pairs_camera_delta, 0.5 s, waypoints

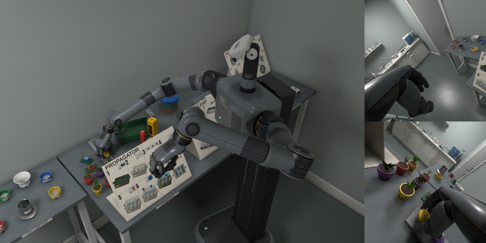R -431 184 1858, 1 77 64, -62 50 -60, 28, tips 16 22 124, 25 67 125, 6 67 125, -13 40 62. L -60 165 1142, 1 77 64, 88 -31 35, 33, tips 17 -22 124, 26 -72 125, 6 -71 124, -13 -40 67. Base. Camera 1366, -1 -77 -64

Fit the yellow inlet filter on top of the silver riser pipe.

R: position x=-1 y=-61 z=-51 rotation rx=+0.0 ry=+0.0 rz=-0.1 grip=-15 thumb thumb_x=+2 thumb_y=+16 thumb_z=-4 index index_x=-1 index_y=-9 index_z=-3 middle middle_x=+0 middle_y=-7 middle_z=-2 ring ring_x=+0 ring_y=+1 ring_z=-4 | L: position x=+0 y=+0 z=+0 grip=-1 thumb thumb_x=+0 thumb_y=+0 thumb_z=+0 index index_x=+0 index_y=+1 index_z=+0 middle middle_x=+0 middle_y=+0 middle_z=+0 ring ring_x=+0 ring_y=+0 ring_z=-1 | base forward=+0 left=+0 turn_left=+0.0
